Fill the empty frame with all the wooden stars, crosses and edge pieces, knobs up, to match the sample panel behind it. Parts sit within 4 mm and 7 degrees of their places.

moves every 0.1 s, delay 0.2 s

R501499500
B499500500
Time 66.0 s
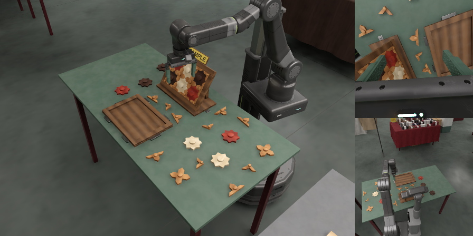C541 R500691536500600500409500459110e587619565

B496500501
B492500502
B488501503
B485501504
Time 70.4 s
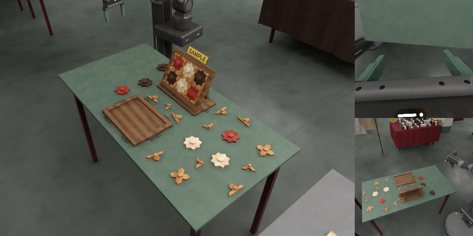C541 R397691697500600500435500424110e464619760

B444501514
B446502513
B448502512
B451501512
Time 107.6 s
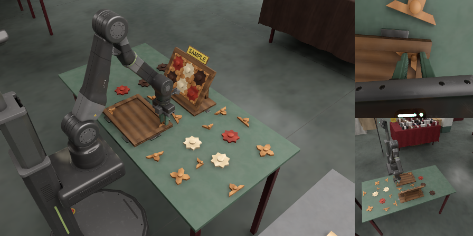C541 R479753530500600500574500433022e435616511

hold
R502488500
R507478499500500500510
R521478497
R537483496
R547490495500499500500
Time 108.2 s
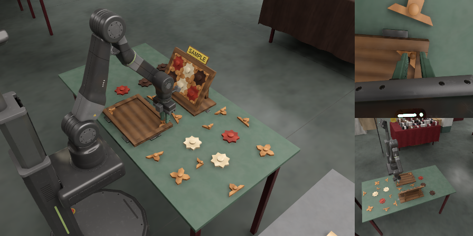C541 R482747530500600500575500433022e434614507

R550496495
R551499494
R551499494
R550500494
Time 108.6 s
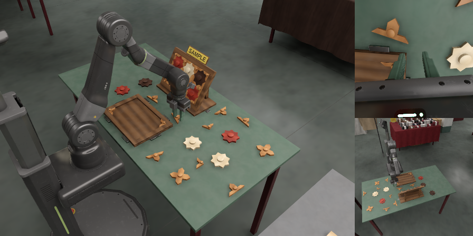C541 R505744528499600500575500434032e445619507

R549501495
R546503495
R540505496
R527508497
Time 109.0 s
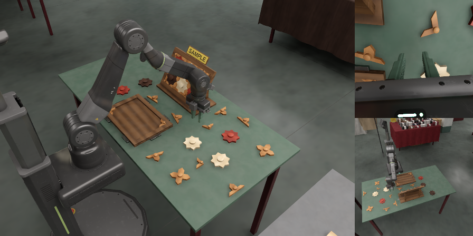C541 R525744526499600500575500434032e458627508

R514510498
R505507499
hold
hold
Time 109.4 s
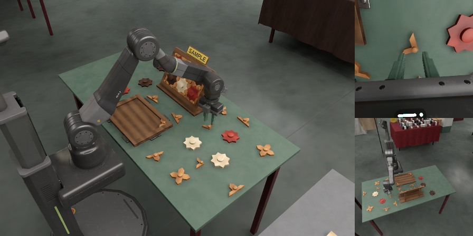C541 R536748525499600500575500434032e465633508

hold
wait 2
R498499501
hold
hold
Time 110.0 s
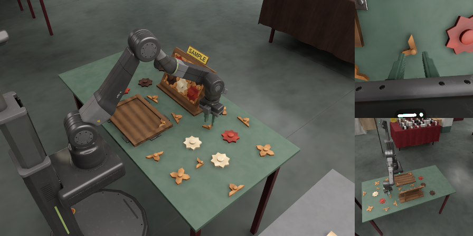C541 R535748525500600500575500434032e464633508

hold
R499506500
R499512500
R499514500
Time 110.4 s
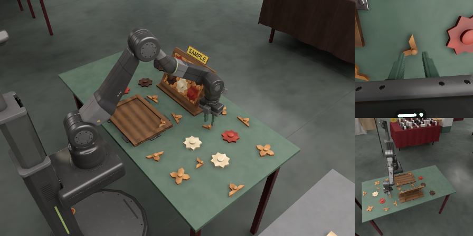C541 R535750526500600500575500434032e465633509

R499511500
R499507500
R499505500
hold
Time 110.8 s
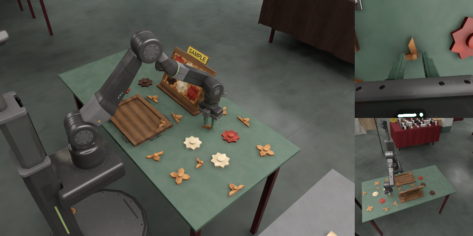C541 R535755526500600500575500434032e467635510

hold
R499499500500499500468
hold
hold
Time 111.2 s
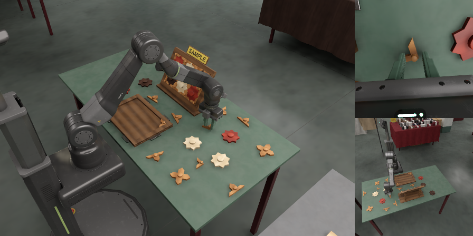C541 R535755526500600500575500434032e467636510

hold
hold
hold
hold
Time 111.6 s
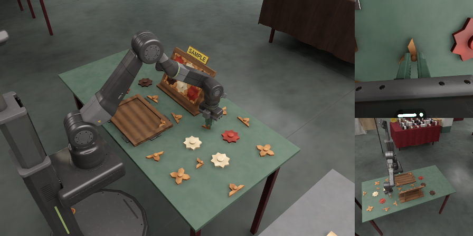C541 R535755526500600500576500435011e467636510

hold
R499486500
R496473499
R482467496500502500500
R467469493500505500500
R456477490500506500500
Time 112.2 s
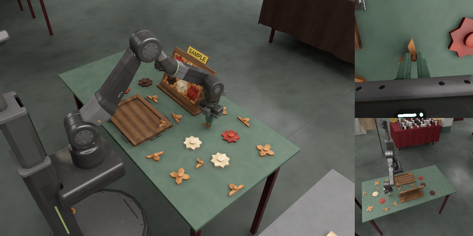C541 R532746525500600500575500434011e462630508

R449488489500506500500
R446496489500506500500
R446498489500506500500
R446499488500507501500
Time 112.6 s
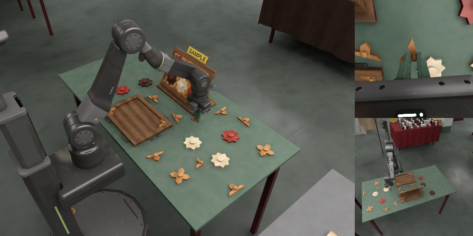C541 R512740520501600500568500427011e446618503

R445499488500507501500
R445499488500507501500
R446499488500506500500
R446500488500506500500
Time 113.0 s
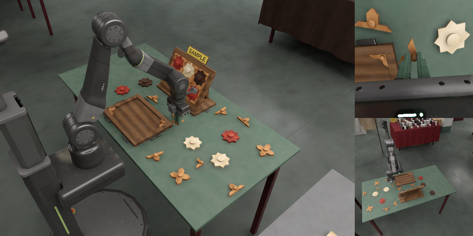C541 R488740515500600500560500420011e431610497

R446500488500507501500
R446501488500507501500
R447503488500506501500
R451509489500505500500
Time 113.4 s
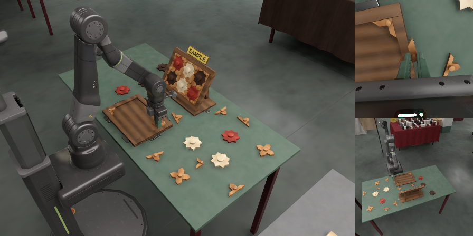C541 R465740509500600500552500415011e416605491

R459515491500505500500
R475518494
R490518498500501501500
R498511500
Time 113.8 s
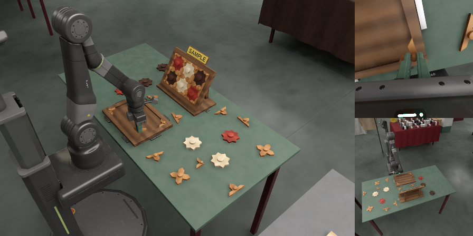C541 R447746505501600500546500411011e411604490

hold
hold
hold
R500500500
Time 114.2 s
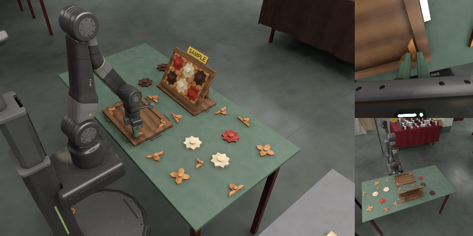C541 R447749505500600500546500411011e414605493

R500501500
R500503500
R500504500
R500506500
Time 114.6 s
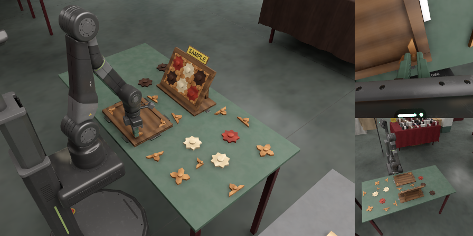C541 R447750505500600500546500411011e415605494

R500507499
R500506498
R499504497
R499503498
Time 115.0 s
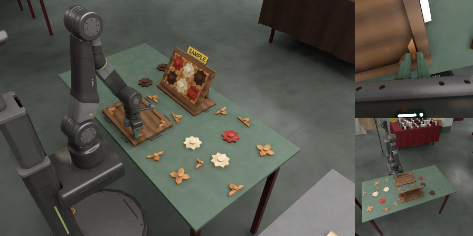C541 R447753504500600500546500411011e418606497

R499503498500500500511
hold
hold
hold
